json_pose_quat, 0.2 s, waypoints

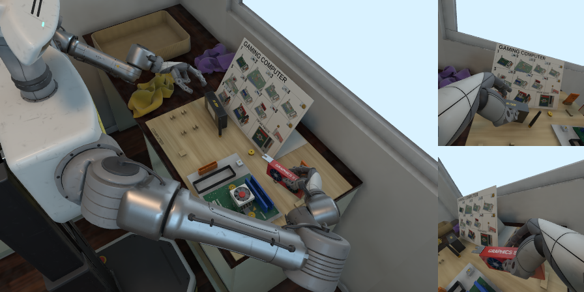R 625 -191 134, -21 76 -62, 97 24 -3, 23, tips 15 29 134, 24 69 136, 6 69 135, -11 69 131. L 531 301 184, 13 -75 -64, -99 -17 0, 51, tips 17 -42 133, 24 -109 135, 6 -109 136, -11 -46 60. Base. Camera 81 -602 1133, 33 51 -79, 84 -54 0
{"right": {"position": [0.625, -0.191, 0.134], "rotation": [0.352, -0.558, -0.706, -0.259], "gripper": 0.023, "thumb": [0.015, 0.029, 0.134], "index": [0.024, 0.069, 0.136], "middle": [0.006, 0.069, 0.135], "ring": [-0.011, 0.069, 0.131]}, "left": {"position": [0.531, 0.301, 0.184], "rotation": [0.271, 0.694, -0.583, 0.324], "gripper": 0.051, "thumb": [0.017, -0.042, 0.133], "index": [0.024, -0.109, 0.135], "middle": [0.006, -0.109, 0.136], "ring": [-0.011, -0.046, 0.060]}, "base": [0.000, 0.000, 0.000]}

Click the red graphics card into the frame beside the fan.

{"right": {"position": [0.601, -0.186, 0.163], "rotation": [0.388, -0.453, -0.776, -0.205], "gripper": 0.008, "thumb": [0.021, 0.077, 0.109], "index": [0.021, 0.038, 0.122], "middle": [0.006, 0.055, 0.129], "ring": [-0.011, 0.064, 0.130]}, "left": {"position": [0.530, 0.301, 0.185], "gripper": 0.050, "index": [0.024, -0.108, 0.135], "middle": [0.006, -0.108, 0.136]}}
